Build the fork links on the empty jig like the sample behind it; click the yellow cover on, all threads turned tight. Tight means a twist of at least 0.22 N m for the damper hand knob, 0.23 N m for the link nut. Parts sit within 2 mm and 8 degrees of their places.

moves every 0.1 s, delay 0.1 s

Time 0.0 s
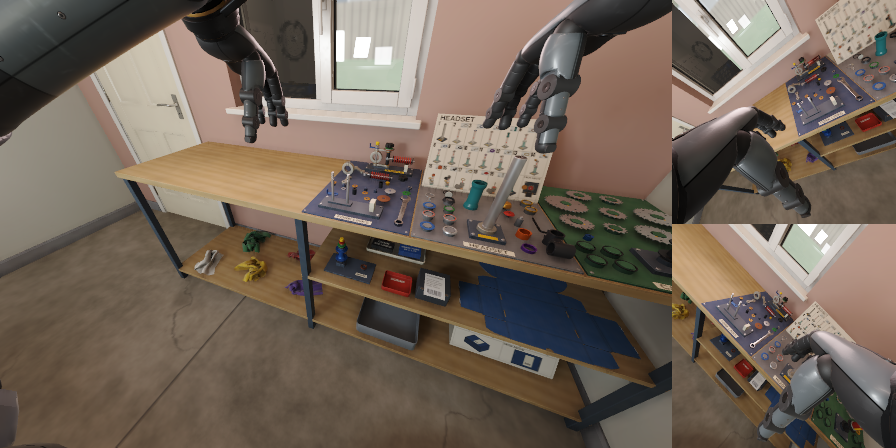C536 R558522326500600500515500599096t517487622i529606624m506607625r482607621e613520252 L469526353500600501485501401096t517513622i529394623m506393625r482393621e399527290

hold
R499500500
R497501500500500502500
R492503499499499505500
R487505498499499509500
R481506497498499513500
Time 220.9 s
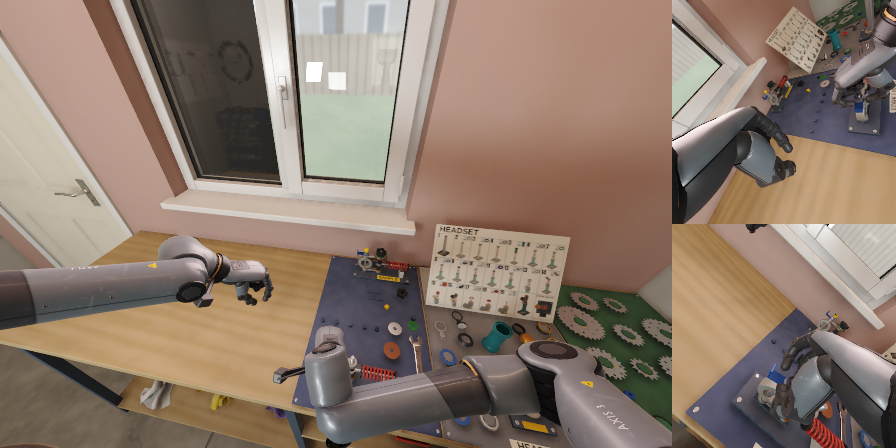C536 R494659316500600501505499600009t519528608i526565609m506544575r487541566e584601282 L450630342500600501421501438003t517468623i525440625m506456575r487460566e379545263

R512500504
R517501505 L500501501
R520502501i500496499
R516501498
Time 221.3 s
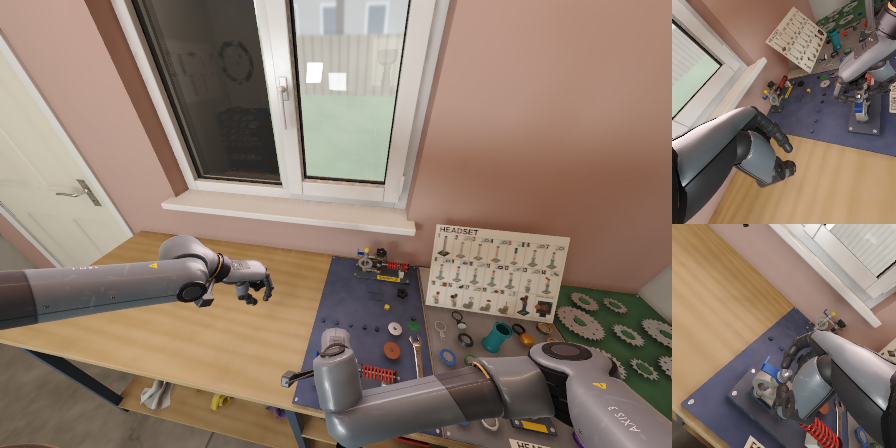C536 R500659317500600501505499600011t518528608i526568610m506544575r487541566e590599281 L450630342501600501421501438003t517468623i525440625m506456575r487460566e380546264

R507500509i500495499
R496500521i500497499
R490500516i500500499 L497501500
R489500503i500501500
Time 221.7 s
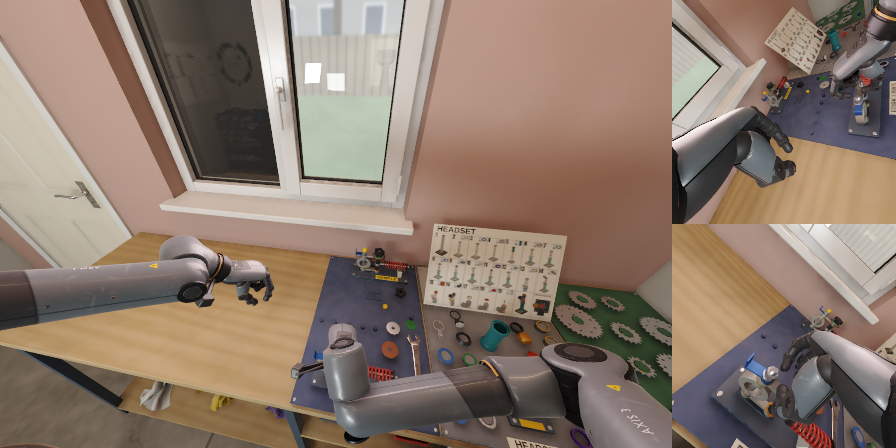C535 R500659322499600501505499600009t518528608i525563609m506544575r487541566e588598282 L449629342500600501421501438003t517468623i525440625m506456575r487460566e378546265

R488499496e490501505 L499500500
R485499495
R484500499i500501500
R485500501t504502499
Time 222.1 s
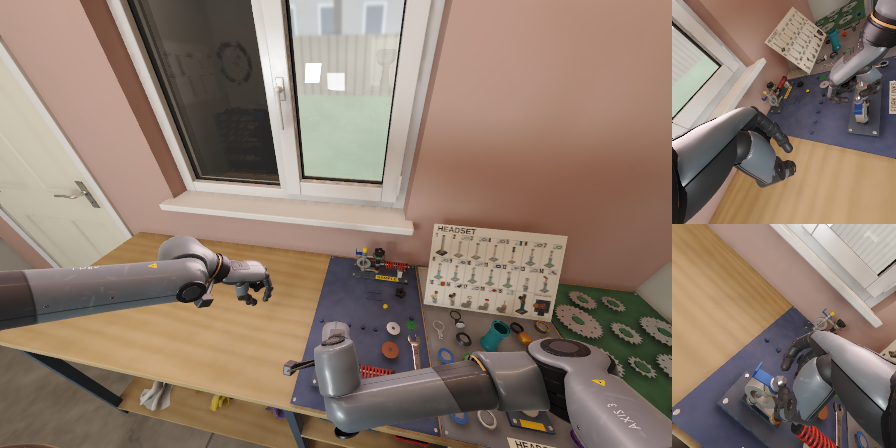C536 R496659321499600501505499600011t514527608i526564609m506544575r487541566e584599284 L449629342500600501421500438003t517468623i525440625m506456575r487460566e377545265

R493500491
R503501479t502502499
R509500484t500500499 L503499499
R511499497t499500500
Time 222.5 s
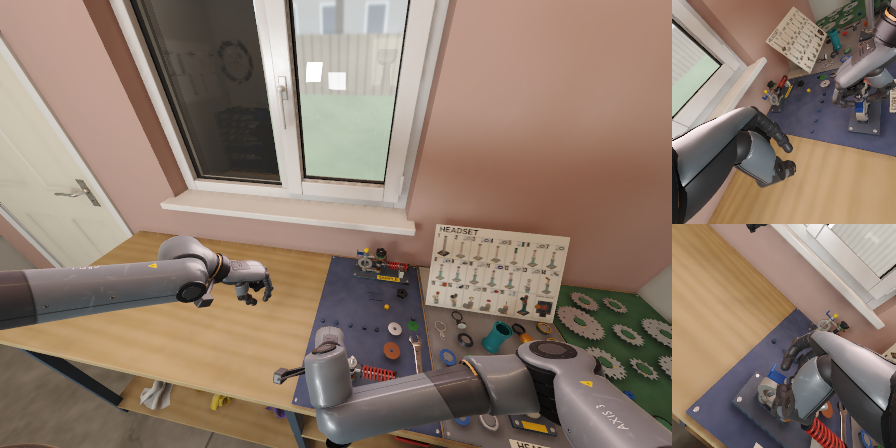C536 R494659316500600501505499600010t518528608i526565609m506544575r487541566e584601282 L450630342500600501421501438003t517468623i525440625m506456575r487460566e379545264

R512500504e510493499
R517502505i500498500 L500501501
R520502501
R516501498i500496499
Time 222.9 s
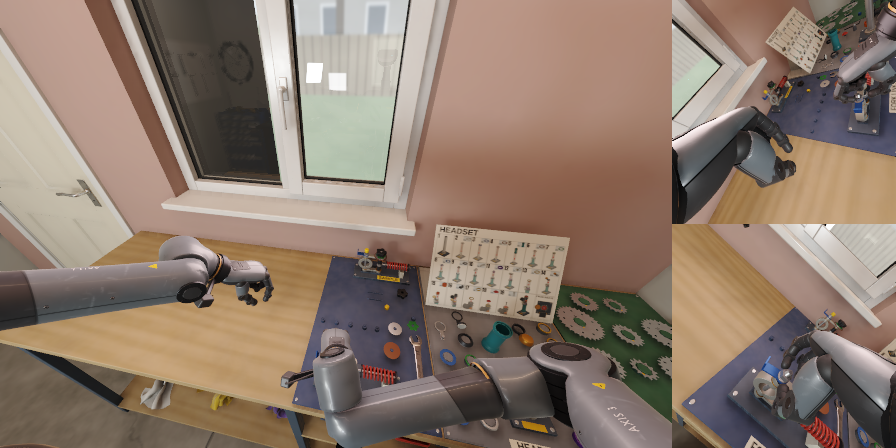C536 R500659317500600501505499600011t517528608i526568610m506544575r487541566e590599281 L450630342501600501421501438003t517468623i525440625m506456575r487460566e380546264

R508501509i500495498
R497500521
R489499516i500499500
R489500503i500501501
